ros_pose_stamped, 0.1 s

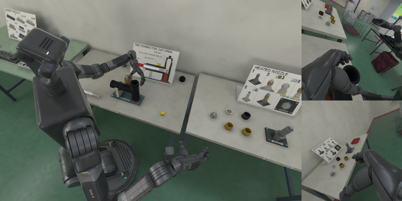R 428 -410 322, 71 54 -45, 65 -75 13, 96, tips 15 -12 123, 21 106 124, 4 106 125, -13 107 122, -28 104 102. L 413 207 212, -70 -57 -44, -65 76 6, 84, tips 15 2 124, 21 -96 125, 4 -96 126, -13 -97 122, -27 -96 106. Base. Camera 113 -522 996, 32 52 -79, 87 -49 3
right_pose: {position: {x: 0.4280, y: -0.4099, z: 0.3223}, orientation: {x: -0.786, y: -0.330, z: -0.506, w: 0.131}}
right_gripper: {position: 0.0960}
right_thumb: {thumb_x: 0.0149, thumb_y: -0.0121, thumb_z: 0.1231}
right_index: {index_x: 0.0211, index_y: 0.1057, index_z: 0.1242}
right_middle: {middle_x: 0.0039, middle_y: 0.1063, middle_z: 0.1253}
right_ring: {ring_x: -0.0125, ring_y: 0.1067, ring_z: 0.1216}
right_little: {little_x: -0.0281, little_y: 0.1044, little_z: 0.1022}
left_pose: {position: {x: 0.4129, y: 0.2070, z: 0.2123}, orientation: {x: 0.309, y: -0.789, z: 0.160, w: 0.506}}
left_gripper: {position: 0.0836}
left_thumb: {thumb_x: 0.0150, thumb_y: 0.0024, thumb_z: 0.1244}
left_index: {index_x: 0.0209, index_y: -0.0960, index_z: 0.1255}
left_middle: {middle_x: 0.0036, middle_y: -0.0964, middle_z: 0.1256}
left_ring: {ring_x: -0.0129, ring_y: -0.0968, ring_z: 0.1216}
left_little: {little_x: -0.0274, little_y: -0.0963, little_z: 0.1064}
base: {forward: 0.0000, left: 0.0000, turn_left: 0.000}

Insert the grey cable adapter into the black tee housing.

right_pose: {position: {x: 0.4282, y: -0.4098, z: 0.3223}, orientation: {x: -0.786, y: -0.330, z: -0.506, w: 0.131}}
right_thumb: {thumb_x: 0.0149, thumb_y: -0.0120, thumb_z: 0.1231}
left_pose: {position: {x: 0.4130, y: 0.2066, z: 0.2417}, orientation: {x: 0.308, y: -0.789, z: 0.160, w: 0.507}}
left_gripper: {position: 0.0841}
left_thumb: {thumb_x: 0.0149, thumb_y: 0.0031, thumb_z: 0.1250}
left_index: {index_x: 0.0209, index_y: -0.0962, index_z: 0.1254}
left_ring: {ring_x: -0.0129, ring_y: -0.0966, ring_z: 0.1216}
left_little: {little_x: -0.0273, little_y: -0.0969, little_z: 0.1064}
base: {forward: 0.0001, left: -0.0002, turn_left: 0.000}
